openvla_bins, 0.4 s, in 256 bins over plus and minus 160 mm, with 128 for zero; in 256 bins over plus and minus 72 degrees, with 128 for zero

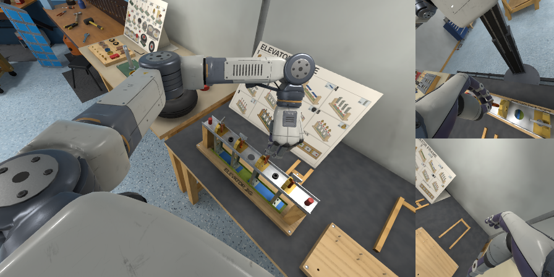R 580 130 79, 0 62 79, 56 -65 51, 96, tips 15 -12 123, 21 106 124, 4 106 125, -13 107 122, -28 104 102. L 187 34 537, -1 60 80, 7 -80 60, 0, tips 15 -39 124, 24 -54 126, 6 -53 125, -10 -43 56, -22 -42 51. Base. Camera 699, 0 -62 -79

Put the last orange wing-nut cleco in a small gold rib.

128 128 128 128 128 128 255 128 128 128 128 128 128 128 128 128 128 128 128 128 128 128 127 128 129 128 128 128 0 128 128 128 128 128 128 128 128 128 128 128 128 128 128 128 128 128 128
